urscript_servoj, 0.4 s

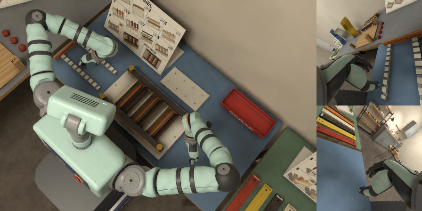R joints 116 74 -123 127 -107 109 -19, 317 -313 969, 0 1 -100, -69 -73 0, 38, tips 13 14 105, 20 65 105, 5 64 105. L joints 88 78 -90 127 154 -133 -108, 317 312 969, 0 -1 -100, 74 -67 0, 38, tips 13 -14 104, 20 -65 105, 5 -65 105. Torso joints 256. Base. Camera 6 -306 2305, 27 18 -95, 67 -74 5
servoj([2.0237, 1.2875, -2.1525, 2.2248, -1.8652, 1.8949, -0.3317]) # right
rq_move(136) # right
set_thumb([0.013, 0.014, 0.105]) # right
set_index([0.020, 0.065, 0.105]) # right
set_middle([0.005, 0.064, 0.105]) # right
servoj([1.5435, 1.3696, -1.5654, 2.2085, 2.6849, -2.3133, -1.8830]) # left
rq_move(134) # left
set_thumb([0.013, -0.014, 0.104]) # left
set_index([0.020, -0.065, 0.105]) # left
set_middle([0.005, -0.065, 0.105]) # left
set_torso([0.256])
set_base([0.000, 0.000, 0.0000])

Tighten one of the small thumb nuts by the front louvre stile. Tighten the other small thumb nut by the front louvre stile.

servoj([2.0346, 1.4320, -2.2009, 2.0598, -2.0403, 2.0262, -0.6700]) # right
servoj([1.5372, 1.5022, -1.5774, 2.0693, 2.6107, -2.4239, -2.1674]) # left
set_thumb([0.014, -0.013, 0.104]) # left
set_middle([0.005, -0.066, 0.105]) # left
